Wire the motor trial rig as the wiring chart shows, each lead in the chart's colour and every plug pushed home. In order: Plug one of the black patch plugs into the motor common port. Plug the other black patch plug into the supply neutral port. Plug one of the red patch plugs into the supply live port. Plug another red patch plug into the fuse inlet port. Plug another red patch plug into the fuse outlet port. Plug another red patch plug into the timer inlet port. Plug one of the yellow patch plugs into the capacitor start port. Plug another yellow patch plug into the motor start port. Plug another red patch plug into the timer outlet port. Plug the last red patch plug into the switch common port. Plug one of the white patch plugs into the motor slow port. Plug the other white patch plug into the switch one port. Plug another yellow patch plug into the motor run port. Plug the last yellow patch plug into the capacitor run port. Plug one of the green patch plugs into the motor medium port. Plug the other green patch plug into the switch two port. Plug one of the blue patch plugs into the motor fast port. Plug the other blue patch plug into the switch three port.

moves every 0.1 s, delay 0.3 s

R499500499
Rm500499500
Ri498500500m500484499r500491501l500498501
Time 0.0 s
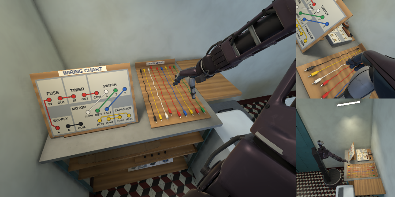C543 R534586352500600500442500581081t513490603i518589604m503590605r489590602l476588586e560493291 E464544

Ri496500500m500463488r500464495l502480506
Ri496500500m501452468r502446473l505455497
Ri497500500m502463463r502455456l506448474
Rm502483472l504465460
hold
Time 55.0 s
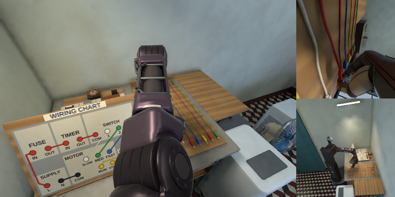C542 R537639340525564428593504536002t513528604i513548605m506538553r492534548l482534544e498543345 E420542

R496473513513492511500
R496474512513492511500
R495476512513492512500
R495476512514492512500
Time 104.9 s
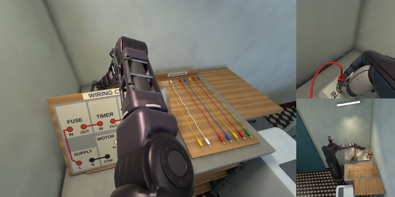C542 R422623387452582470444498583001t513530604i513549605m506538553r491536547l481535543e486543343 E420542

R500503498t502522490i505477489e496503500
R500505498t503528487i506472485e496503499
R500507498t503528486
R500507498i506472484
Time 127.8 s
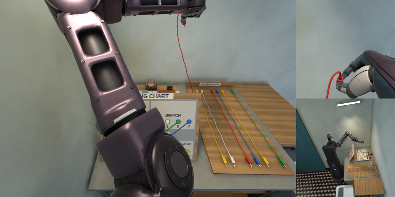C542 R534530397494577564558451565002t514528604i515547605m506538553r492536546l481535542e466511322 E420542

hold
hold
hold
hold
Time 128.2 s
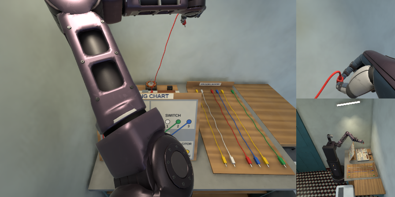C542 R534530397494577564558451565002t514528604i515547605m506538553r492536546l481535542e466511322 E420542

hold
hold
hold
hold
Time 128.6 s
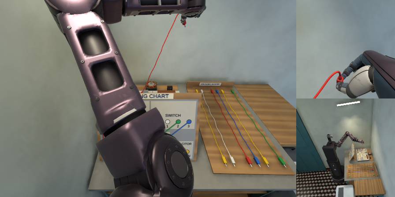C542 R534530397494577564558451565002t514528604i515547605m506538553r492536546l481535542e466511322 E420542

hold
hold
hold
hold
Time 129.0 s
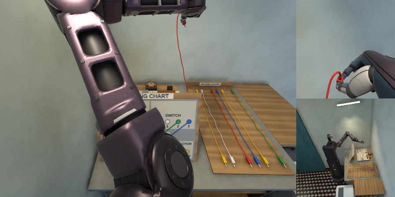C542 R534530397494577564558451565002t514528604i515547605m506538553r492536546l481535542e466511322 E420542

hold
hold
hold
hold
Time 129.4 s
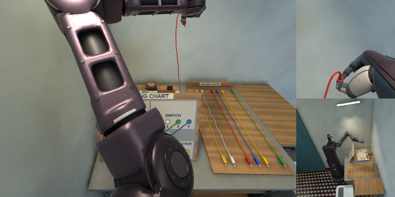C542 R534530397494577564558451565002t514528604i515547605m506538553r492536546l481535542e466511322 E420542

hold
hold
hold
hold
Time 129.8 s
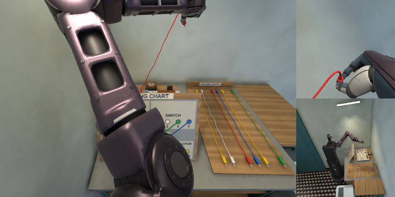C542 R534530397494577564558451565002t514528604i515547605m506538553r492536546l481535542e466511322 E420542

hold
hold
hold
hold
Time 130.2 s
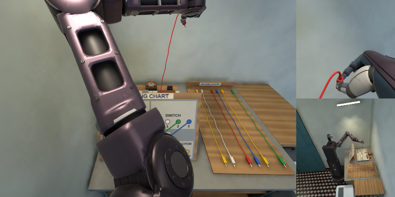C542 R534530397494577564558451565002t514528604i515547605m506538553r492536546l481535542e466511322 E420542

hold
hold
hold
hold
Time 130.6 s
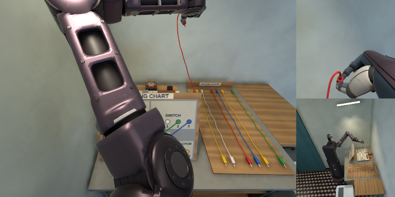C542 R534530397494577564558451565002t514528604i515547605m506538553r492536546l481535542e466511322 E420542

hold
hold
hold
hold
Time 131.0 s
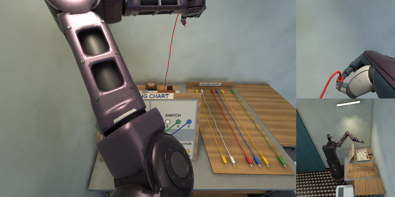C542 R534530397494577564558451565002t514528604i515547605m506538553r492536546l481535542e466511322 E420542

hold
hold
hold
hold
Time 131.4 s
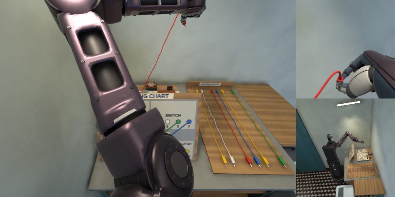C542 R534530397494577564558451565002t514528604i515547605m506538553r492536546l481535542e466511322 E420542

hold
hold
hold
hold
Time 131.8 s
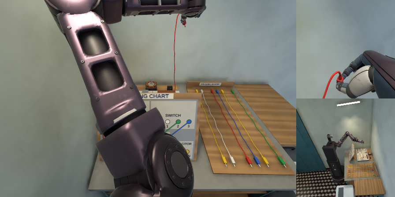C542 R534530397494577564558451565002t514528604i515547605m506538553r492536546l481535542e466511322 E420542

hold
hold
hold
hold
